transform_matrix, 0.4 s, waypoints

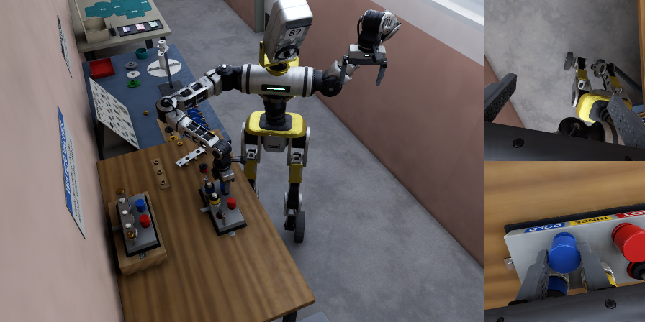R 422 -178 936, 0 0 -100, 83 56 0, 35. L 274 296 1380, 0 0 -100, 0 -100 0, 110. Base. Camera 1439 64 2097, -71 -12 -70, -14 99 -3
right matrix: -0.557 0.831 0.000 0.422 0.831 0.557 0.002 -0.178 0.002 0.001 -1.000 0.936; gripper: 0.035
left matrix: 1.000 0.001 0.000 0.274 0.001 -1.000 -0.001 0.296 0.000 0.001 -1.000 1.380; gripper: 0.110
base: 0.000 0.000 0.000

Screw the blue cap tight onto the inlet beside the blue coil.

right matrix: -0.234 0.972 0.000 0.422 0.972 0.234 0.002 -0.178 0.002 0.000 -1.000 0.936; gripper: 0.029
left matrix: 1.000 0.000 0.000 0.274 0.000 -1.000 -0.001 0.296 0.000 0.001 -1.000 1.380
